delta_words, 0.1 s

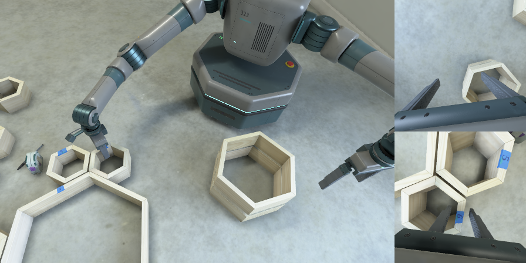R -337 942 515, 0 100 0, -61 0 79, 56. L 529 645 284, 0 100 0, -98 0 -21, 128. Camera 1005, 8 82 57, 100 -10 0

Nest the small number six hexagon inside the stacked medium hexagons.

R down 1 close 40
